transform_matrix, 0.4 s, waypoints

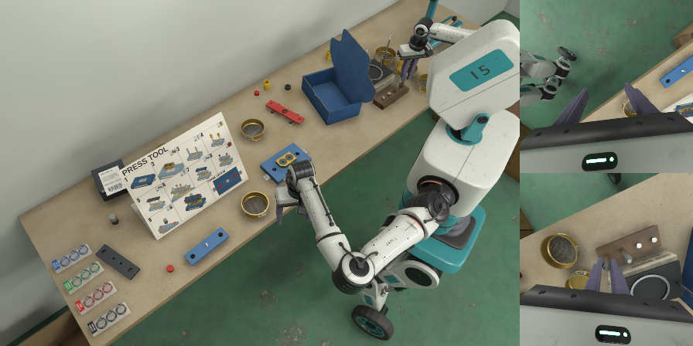R 394 -564 889, 0 -1 -100, 71 71 -1, 18. L 380 380 978, 1 0 -100, 71 71 1, 86. Base. Camera 85 985 2172, 34 -47 -82, -81 -59 0
right matrix: -0.709 0.706 -0.002 0.394 0.706 0.709 -0.007 -0.564 -0.003 -0.006 -1.000 0.889; gripper: 0.018
left matrix: -0.705 0.709 0.007 0.380 0.709 0.705 0.002 0.380 -0.004 0.007 -1.000 0.978; gripper: 0.086
base: 0.000 0.000 0.000

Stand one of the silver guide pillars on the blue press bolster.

right matrix: -0.709 0.706 -0.001 0.394 0.706 0.709 -0.007 -0.564 -0.004 -0.006 -1.000 0.903; gripper: 0.000
